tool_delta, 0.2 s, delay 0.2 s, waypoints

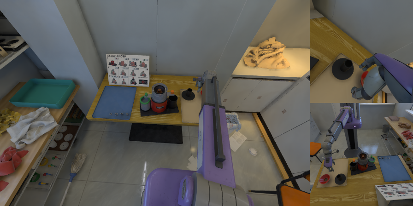R 357 758 743, -1 100 -9, 14 10 99, 58, tips 15 11 122, 24 84 123, 6 84 123, -9 31 78, -18 32 70. Base. Head 5 52. Camera 1667, 0 79 61, 100 0 0

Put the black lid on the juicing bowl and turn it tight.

R539565544506500494502t500499500i500500500r500500499l500500500 B500499500 E499500
